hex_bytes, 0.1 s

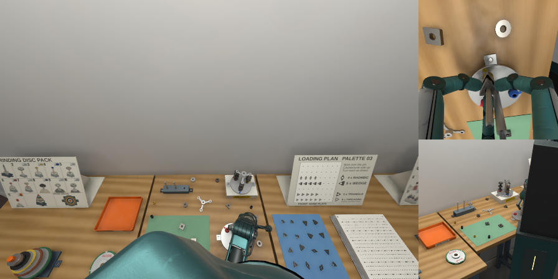R 154 837 192, -3 100 -2, -63 -3 -78, 23, tips 0 -20 136, 17 10 136, -16 9 136. Base. Head 50 46. Camera 1729, 0 72 69, 100 0 0

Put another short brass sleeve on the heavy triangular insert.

8088067BD82B801872CE98008008008008008007EE7FE7FF800800800800800
